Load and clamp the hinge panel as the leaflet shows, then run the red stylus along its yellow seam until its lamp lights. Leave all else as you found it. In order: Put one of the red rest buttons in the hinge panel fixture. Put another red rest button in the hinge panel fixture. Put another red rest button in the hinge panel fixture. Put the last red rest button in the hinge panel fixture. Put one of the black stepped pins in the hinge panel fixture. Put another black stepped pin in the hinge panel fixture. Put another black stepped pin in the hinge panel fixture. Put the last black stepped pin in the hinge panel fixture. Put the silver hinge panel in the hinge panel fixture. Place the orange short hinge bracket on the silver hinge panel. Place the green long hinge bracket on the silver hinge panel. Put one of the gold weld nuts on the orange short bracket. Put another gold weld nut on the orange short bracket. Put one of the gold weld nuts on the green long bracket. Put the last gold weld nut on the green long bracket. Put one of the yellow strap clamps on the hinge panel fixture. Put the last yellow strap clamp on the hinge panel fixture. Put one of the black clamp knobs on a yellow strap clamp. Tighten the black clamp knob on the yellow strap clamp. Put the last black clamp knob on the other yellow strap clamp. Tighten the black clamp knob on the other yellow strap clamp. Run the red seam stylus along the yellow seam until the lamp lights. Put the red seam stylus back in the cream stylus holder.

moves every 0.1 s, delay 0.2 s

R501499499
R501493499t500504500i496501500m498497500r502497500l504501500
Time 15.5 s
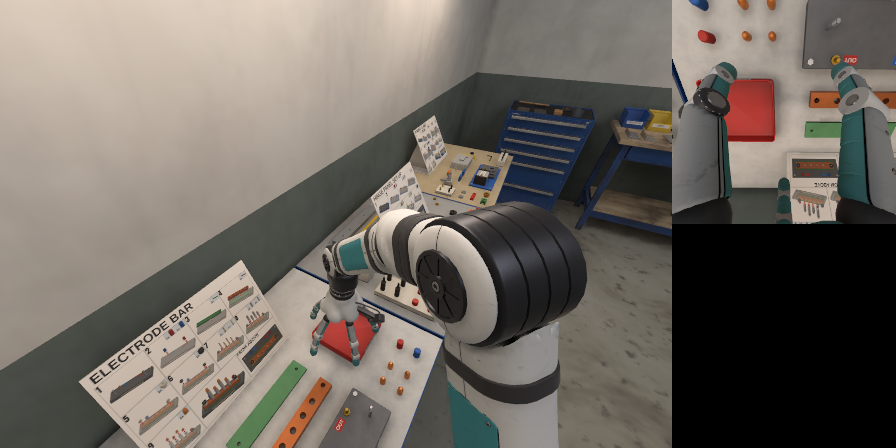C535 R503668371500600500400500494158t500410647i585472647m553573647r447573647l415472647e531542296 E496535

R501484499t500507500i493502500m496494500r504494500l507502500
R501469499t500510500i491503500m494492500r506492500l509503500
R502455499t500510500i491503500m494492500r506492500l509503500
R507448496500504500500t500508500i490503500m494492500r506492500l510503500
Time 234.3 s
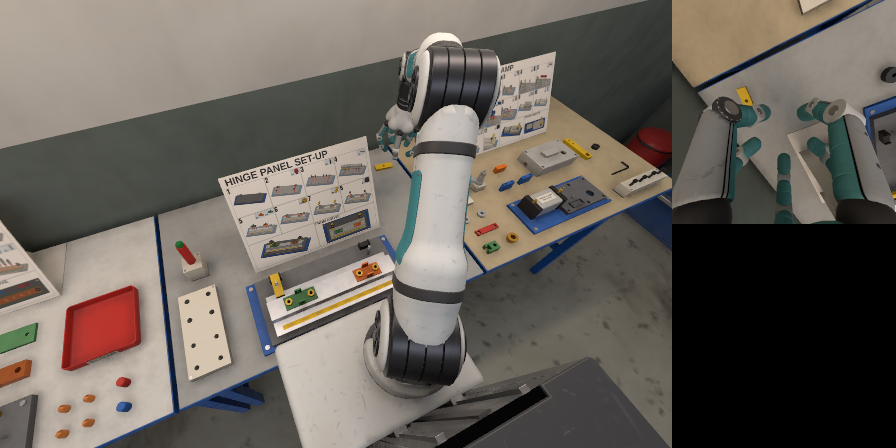C555 R548662438500600498420499440060t500461646i536488647m523531646r478530646l464488646e537558346 E477555

R492542531501489500500
R488540528501489500500
R487531520501491500500
R489520512502494500500
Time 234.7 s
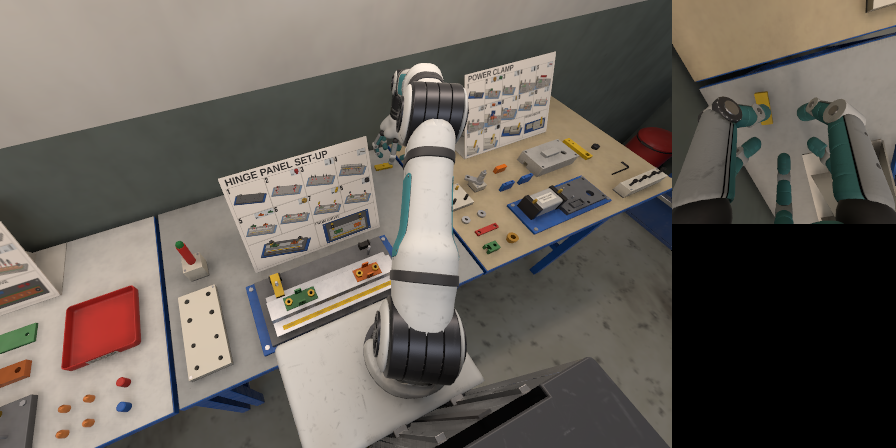C555 R546680452500600498431499428060t500461646i536488647m523531646r478530646l464488646e538578359 E477555

R494508505502497500500
hold
hold
R500499499
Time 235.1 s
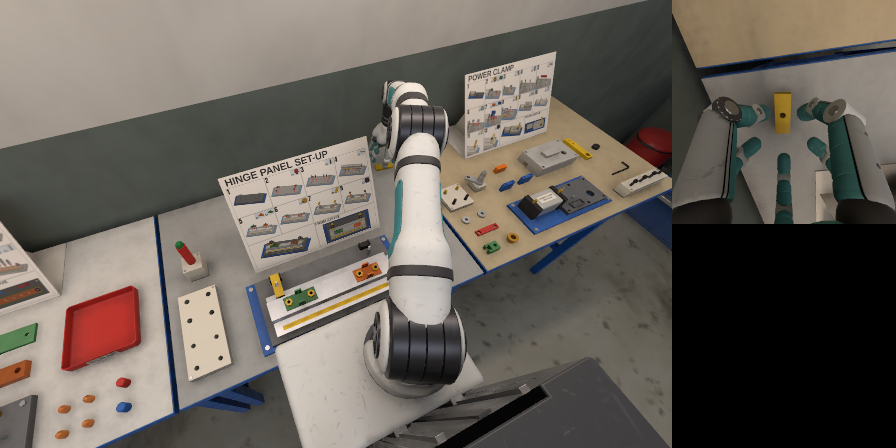C555 R542690458500600499438499421060t500461646i536488647m523531646r478530646l464488646e536589364 E477555

hold
R500504499
R500512499
R500518499
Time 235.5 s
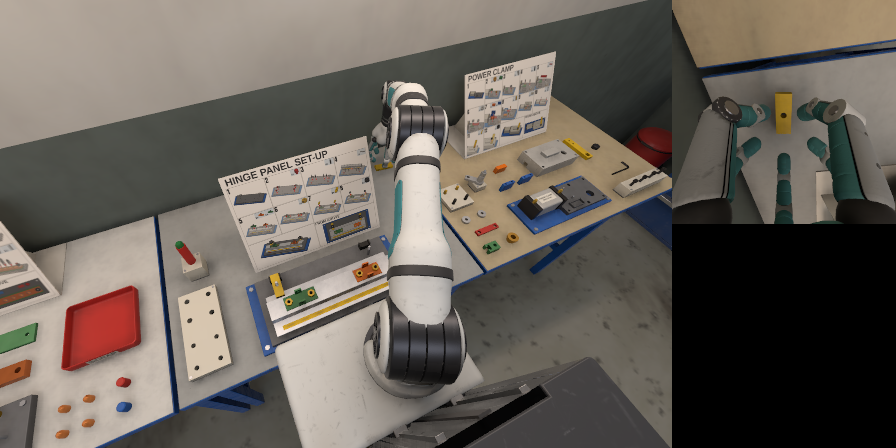C555 R542690458500600500438500421060t500461646i536488647m523531646r478530646l464488646e536589364 E477555

R500520500
R500518499t500503500i497501500m498498500r502498500l503501500
R500513499t500504500i495501500m497497500r503496500l504501500
R500507499t500504500l504501500
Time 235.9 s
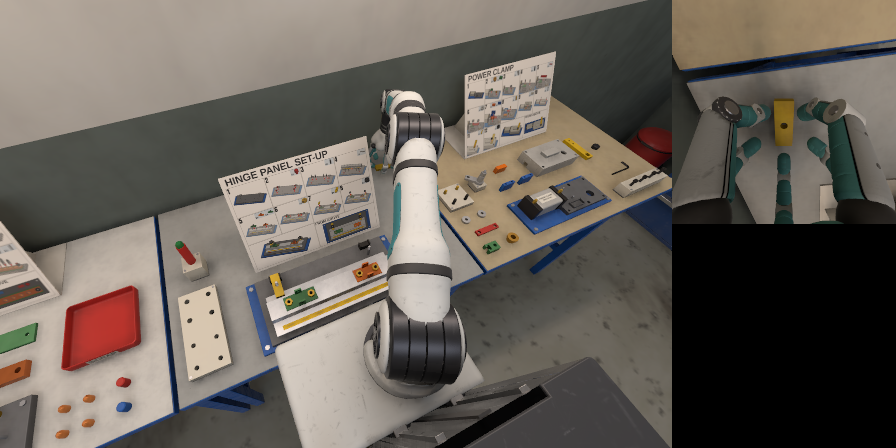C555 R542698458500600499438499421060t500462646i536488647m523531646r478530646l464488646e536594365 E477555

Rt500504500i495502500m497497500r503496500l504501500
Rt500504500i496501500m498497500r500501500l504501500
Rt500504500i495501500m498497500r499501500l504501500
Rt500499500i500499500m498497500l504502500
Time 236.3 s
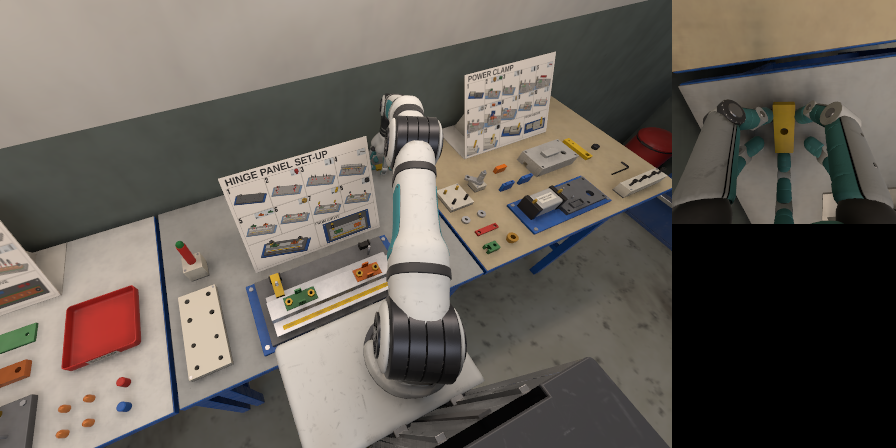C555 R542701459500600500438500421051t500467646i531490647m520528646r481527647l468490646e536596366 E477555

R499502498500500500500t500499500i500499500m498497500l504502500
Rm498497500l504501500
Rm498497500l504501500
Rm498497500l504501500
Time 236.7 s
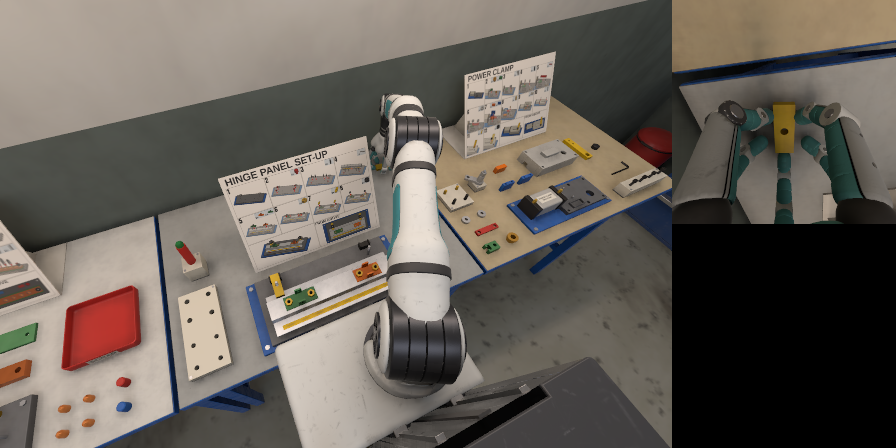C555 R542701459500600500438500421048t500467646i531490646m517524646r480528646l473491646e536596366 E477555

Rm498497500l504501500
Rm498497500l504501500
Rm498497500l504501500
Rm498496500l504502500
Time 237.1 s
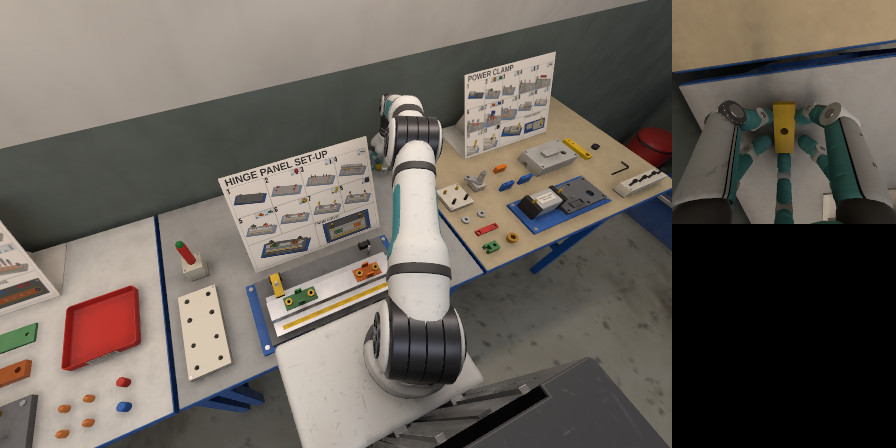C555 R542701459500600500438500421046t500467646i531490646m515521646r480528646l477492646e536596366 E477555

Rm498496500l504502500
Rm497497500l504502500
Rm497497500l502501500
Ri499500500m499500500l501500500
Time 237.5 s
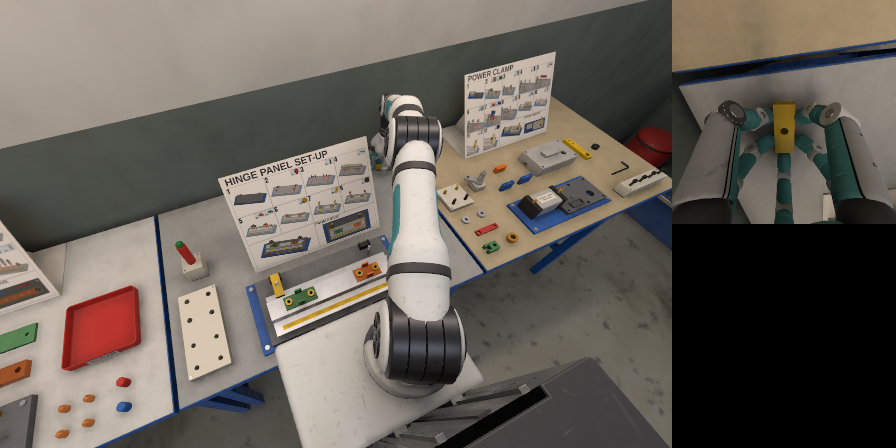C555 R542701459500600500438500421043t500467646i531490646m513517646r480528646l481494646e536596366 E477555

Rt500504498i494501498m497496497r503496498l505502497
Rt500507497i490503496m494493495r506492496l509503495
Rt500509497i488504495m493491494r507490496l512504494
Rt500507498i490502496
Ri491499498m492492495l509505495
Rm492493495
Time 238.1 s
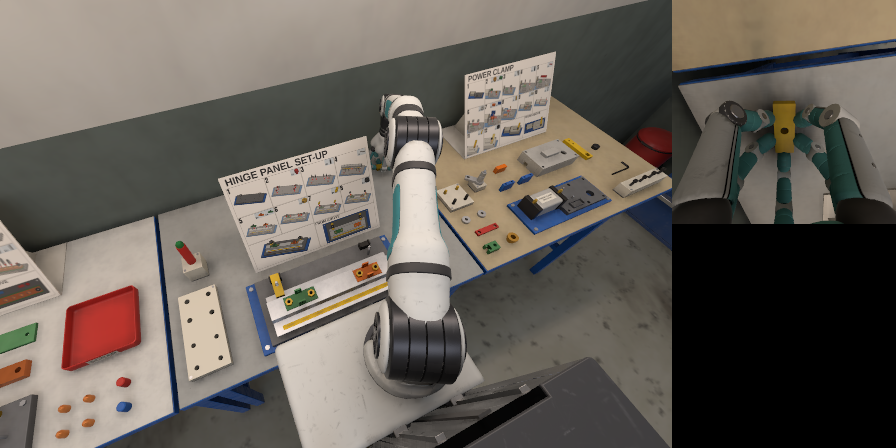C555 R542701459500600500438500421037t500470645i528493645m512515645r482525645l484494645e536596366 E477555

Ri491497497m491493495r505494497l508507495
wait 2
R501495498
R502489497i491496497m491494495l508508495
R504478494500502500500i491495497m490493494l509508494
R507471487500504500500
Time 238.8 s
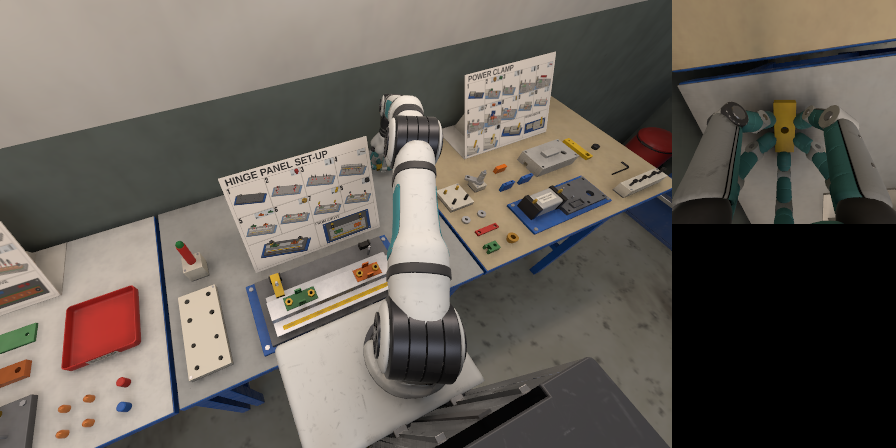C555 R542701459500600500438500421035t500471645i527494645m513514645r483524645l484493645e536596366 E477555

R515472474500509500500
R522478462500513500500
R523483455500516500500i491495497m489494494l509509494
R521486452500518500500
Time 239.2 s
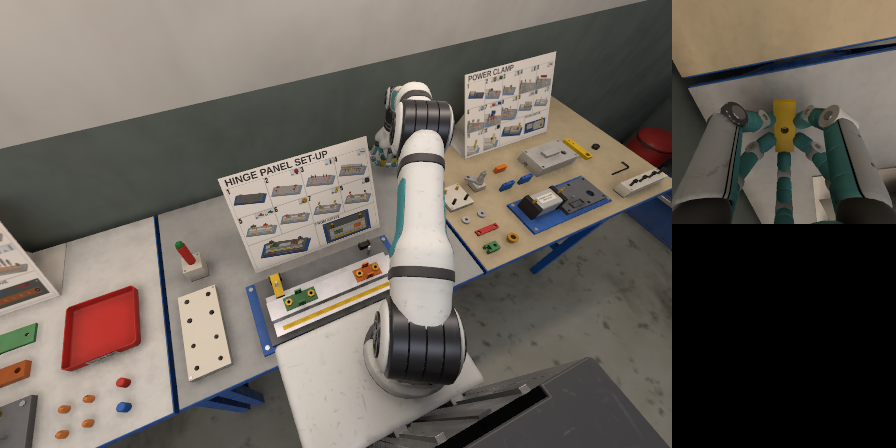C555 R546691453500600500433500426035t500471645i527493645m512514645r483524645l484493645e538583361 E477555

R518487450499519499500
R514487449499520499500i491494497l508509494
R508486448499522500500
R503486447499523500500
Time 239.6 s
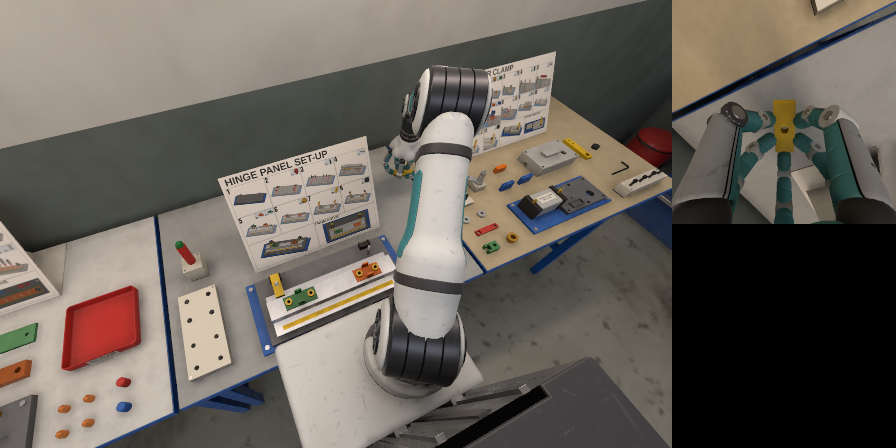C555 R555685433500600501416500445035t500471645i527493645m512514645r483524645l484494645e541564350 E477555

R495486448499524500500
R487487449500524500500m488495494r505494497l508510494
R479487452500524500500
R473487455499523500500
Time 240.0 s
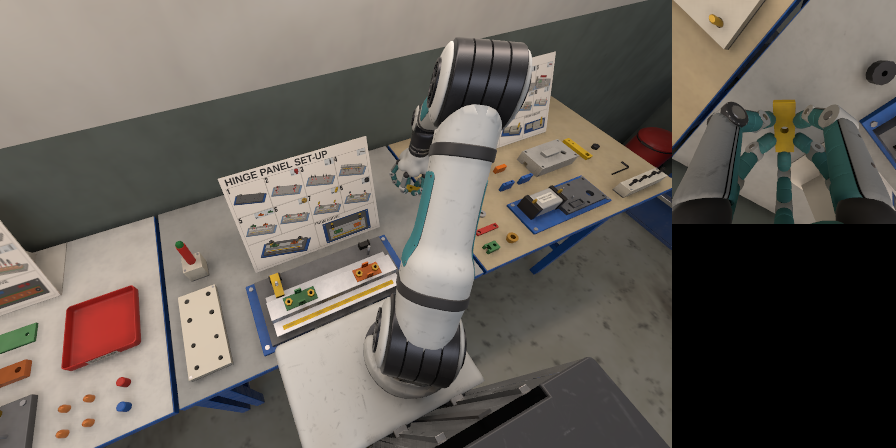C555 R557680411500600500403500477035t500471645i527493645m512514645r483524645l484494645e541549336 E477555

R466489459499522500500
R462493463499522500500
R458499467499521500500
R456504470499519501500
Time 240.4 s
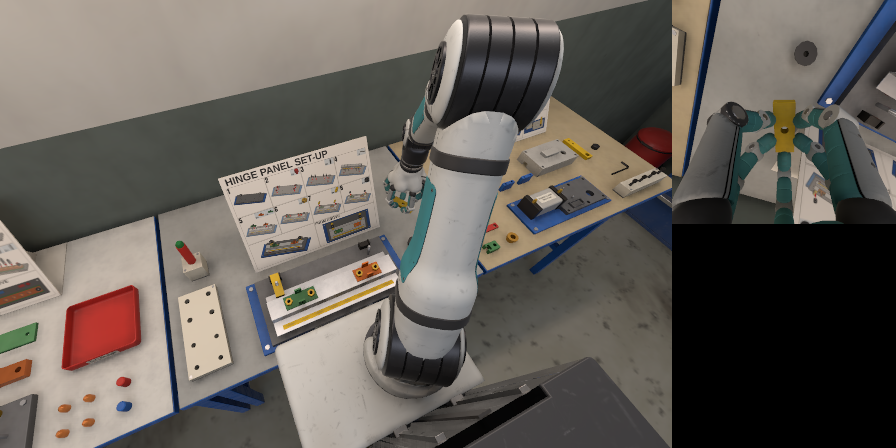C555 R546675392500600501401500511035t500471645i527493645m512514645r483524645l484494645e536539322 E477555

R455508474500517501500
R457509478500515500500m488496495r506494497l507511495
R466509484499512500500
R478506491499508501500
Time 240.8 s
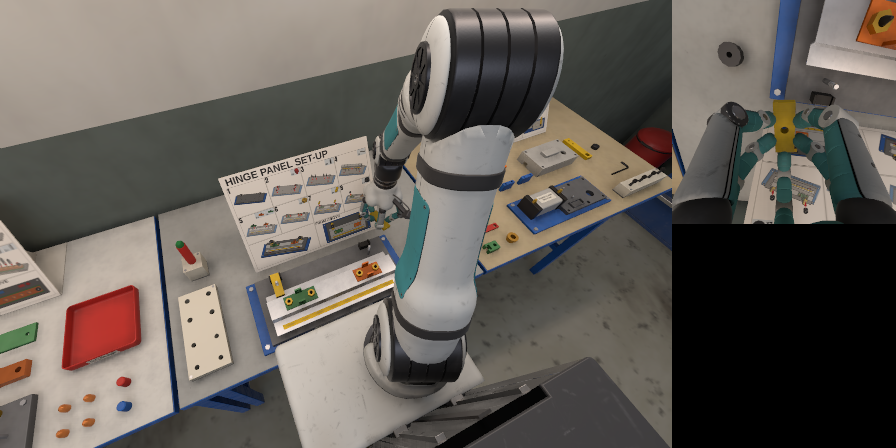C555 R527676380500600500408500539035t500471645i527493645m512514645r483524645l484494645e529535315 E477555

R490503496i491494498l509510494
hold
hold
hold
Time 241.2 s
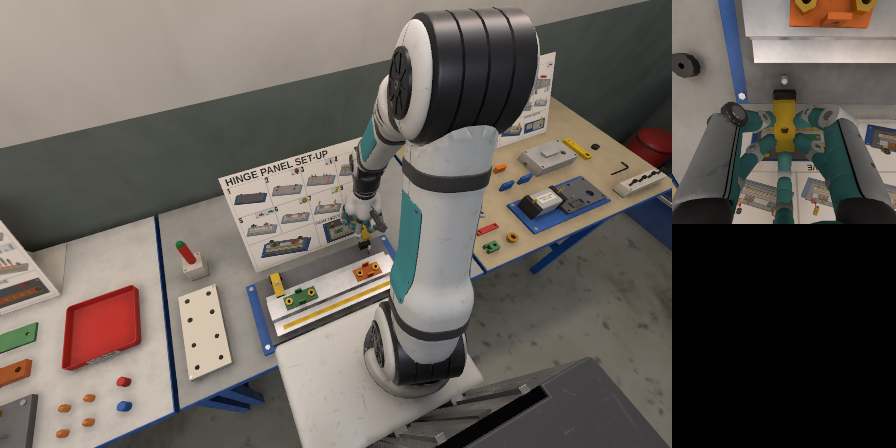C555 R517679375501600500414501551036t500471645i528493645m512515646r483524645l483495646e525535315 E477555

R504500492
R507500485501501500500
R510500479i491494497r505493497l509508494
R512500475500501500500
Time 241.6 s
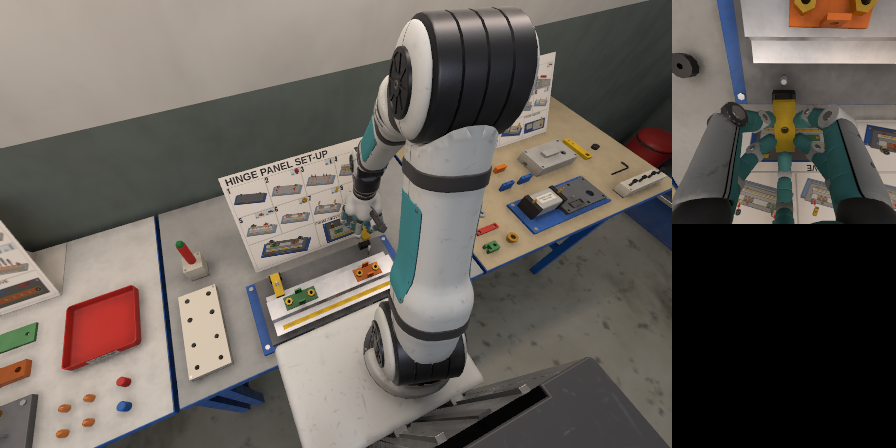C555 R517680374500600499414501550036t500471645i528493646m512515646r483524645l483496646e525535314 E477555

R510501479
R507503485500501500500
R504505492
R502507498
